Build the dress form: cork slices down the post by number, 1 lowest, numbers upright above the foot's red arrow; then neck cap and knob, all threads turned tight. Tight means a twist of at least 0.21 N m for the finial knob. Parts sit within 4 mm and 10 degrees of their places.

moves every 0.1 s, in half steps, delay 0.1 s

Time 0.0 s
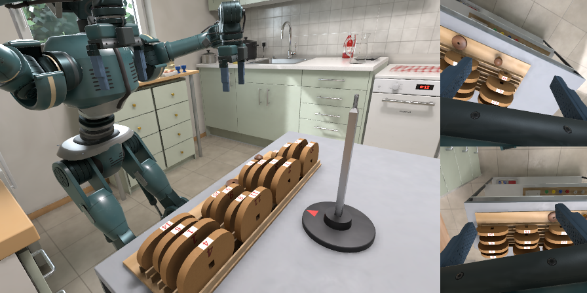C524 R440523403500600500546500589110e389479350 L509540459500600500545500589110e498500531

hold
R500494500 L500494500
R500480500e500482500 L500480500e500482500
R500464500e500464500 L500464500e500464500
R500452500e500452500 L500452500e500452500
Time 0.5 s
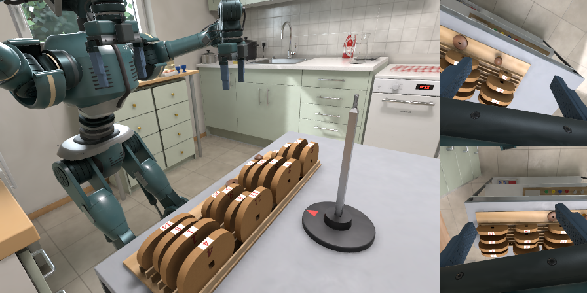C524 R440518403500600500546500589110e389476350 L509536458500600500545500589110e498497531

R500448500e500452500 L500448500e500452500
R500450500e500454500 L500450500e500452500
R500462500e500456500 L500460500e500458500
R500478500e499470498 L500478500e501470502
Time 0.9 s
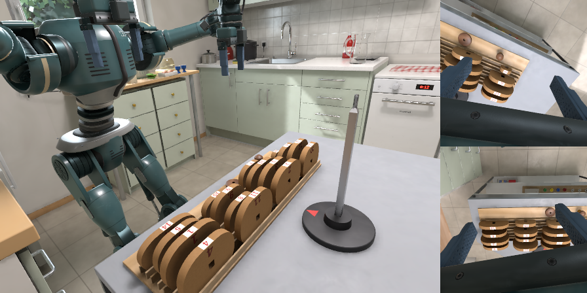C524 R440509403500600500546500589110e389466350 L509526458500600500545500589110e498487531

hold
hold
hold
hold
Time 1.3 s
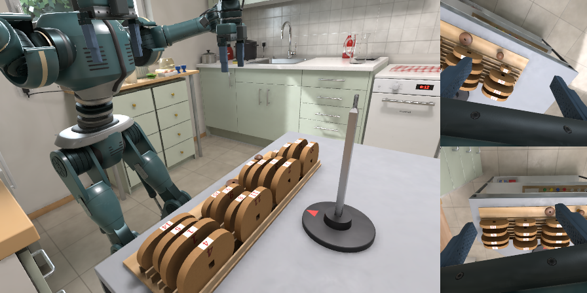C524 R440508403500600500546500589110e389464350 L509525459500600500545500589110e498485531

hold
B502502501
R500500500 B507507505
B514514511
B521521516
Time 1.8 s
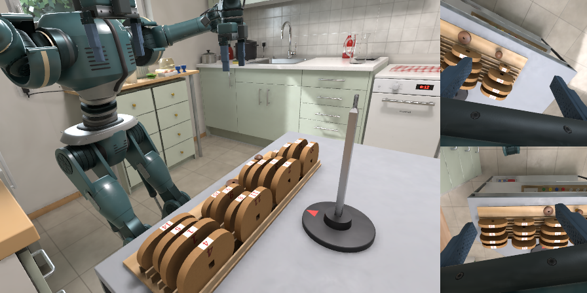C524 R444508405500600500545500589110e394464351 L512525461500600500544500590110e500485534

B528527520
B533531523
B536534526
B537536528
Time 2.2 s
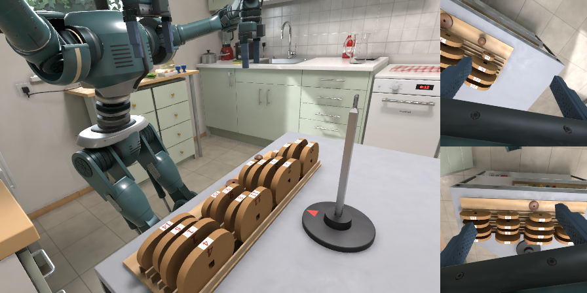C524 R466508414500600500539500592110e419464357 L530525475500600500538500592110e513485546

B537537528
B535536527
B533533525
B529529522
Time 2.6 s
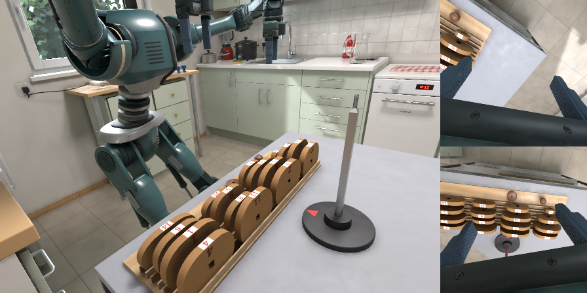C524 R491508428500600500532500595110e448464367 L549525493500600500531500595110e527485563

B524524518
B518517513
B511510508
hold
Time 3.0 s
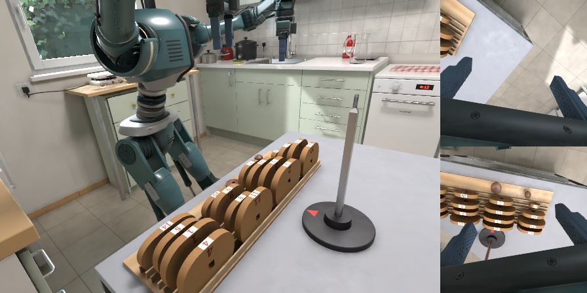C524 R503508435499600500528500596110e463464373 L559526503499600500527500596110e534485572

hold
hold
hold
hold
